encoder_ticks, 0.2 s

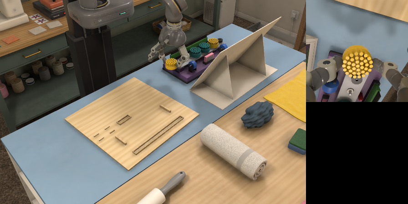R joints -67 58 -69 112 -98 -75 -34, 525 127 978, -6 -2 -100, -92 -39 6, 47, tips 0 -37 175, 30 94 176, 0 34 178, -30 94 176. Torso joints 848. Base. Camera 1562 -632 1808, -65 41 -64, 56 83 -4
1285,2705,1260,3327,934,1197,1667,47,0,-37,175,30,94,176,0,34,178,-30,94,176,848,0,0,2048

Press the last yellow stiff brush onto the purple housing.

1224,2690,1258,3323,923,1188,1700,33,0,-21,171,30,94,176,0,9,171,-30,94,176,848,0,0,2048
